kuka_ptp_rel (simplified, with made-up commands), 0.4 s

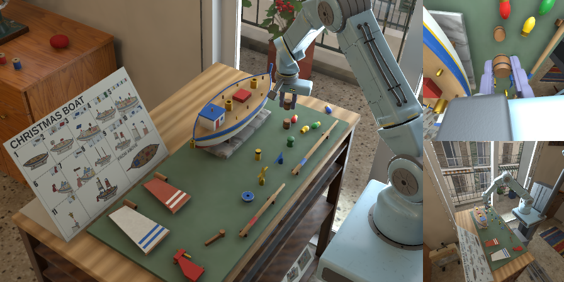R joints 19 42 -12 101 1 44 24, 526 -243 115, 0 0 -100, -96 -28 0, 25. Torso joints 575. Base. Camera -31 942 1054, 44 -62 -65, -82 -57 0

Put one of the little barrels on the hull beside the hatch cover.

PTP_REL {A1 -8.59, A2 -1.52, A3 0.67, A4 -7.75, A5 -6.00, A6 10.31, A7 0.14}
GRIP(12.9)
